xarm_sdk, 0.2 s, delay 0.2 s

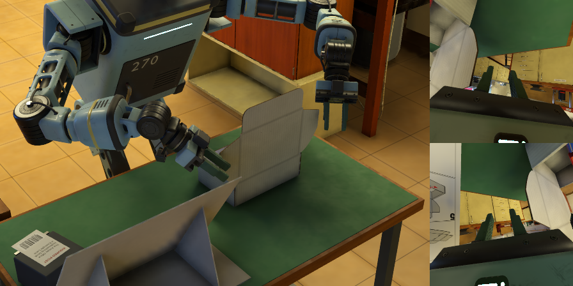R 658 -200 180, 55 55 -63, -70 71 1, 35. L 668 179 167, 55 -56 -62, 72 70 1, 35. Base. Camera 1732 -1093 1145, -66 53 -54, 63 78 0
right.set_servo_cartesian([657.9, -199.7, 179.6, 179.5, 51.0, -135.6])
right.set_gripper_position(271)
left.set_servo_cartesian([668.3, 178.7, 166.7, 179.4, 51.7, 133.7])
left.set_gripper_position(269)
base.move(0.0, 0.0, 0.0)

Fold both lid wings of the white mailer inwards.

right.set_servo_cartesian([668.4, -187.6, 167.5, 179.4, 51.4, -135.8])
left.set_servo_cartesian([668.3, 178.7, 166.4, 179.4, 51.8, 133.6])
base.move(-0.1, 0.0, 0.0)
